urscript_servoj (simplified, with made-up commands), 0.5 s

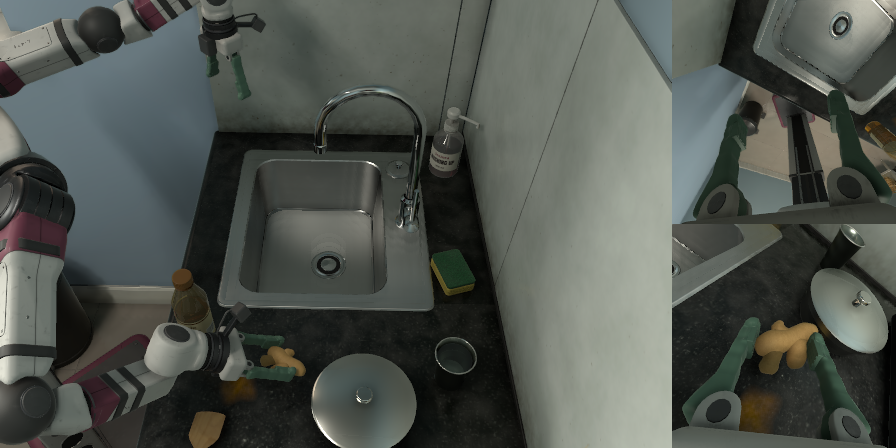R joints -55 61 117 -37 -31 -82, 267 -511 906, 74 -39 -55, -38 -91 14, 59. L joints 98 1 24 -159 115 -154, 541 -28 1131, 0 0 -100, 0 -100 0, 100. Torso joints 766. Camera -26 -957 1857, 46 48 -74, 73 -69 1
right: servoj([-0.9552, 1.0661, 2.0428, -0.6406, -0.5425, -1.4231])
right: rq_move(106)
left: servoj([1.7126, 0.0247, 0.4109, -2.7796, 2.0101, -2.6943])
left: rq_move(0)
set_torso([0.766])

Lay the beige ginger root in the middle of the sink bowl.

right: servoj([-0.9496, 1.0495, 2.0650, -0.6561, -0.5903, -1.4648])
right: rq_move(129)
left: servoj([1.7101, 0.0255, 0.4158, -2.7792, 2.0126, -2.6938])
